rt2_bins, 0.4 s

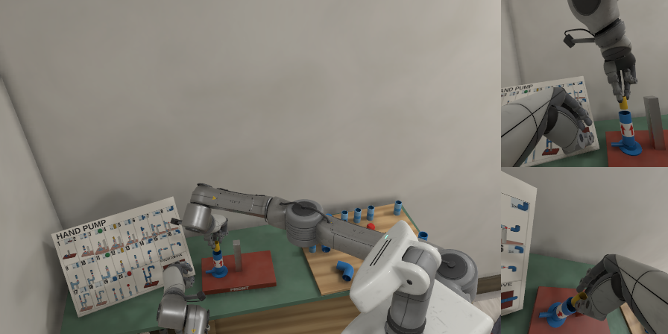R 802 -27 177, 0 0 -100, 49 -87 0, 13, tips 16 36 135, 26 64 136, 7 66 135, -11 45 64. L 767 104 139, 37 -58 -72, -86 9 -51, 12, tips 16 -37 134, 26 -64 135, 6 -65 135, -11 -44 71. Base. Camera -209 504 1300, 67 -46 -58, -60 -80 -6

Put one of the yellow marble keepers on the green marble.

0 128 128 127 128 128 128 255 128 128 128 128 128 128 128 128 128 128 128 128 128 128 128 128 128 128 225 128 128 128 128 128 128 128 128 128 128 128 128 128 128 128
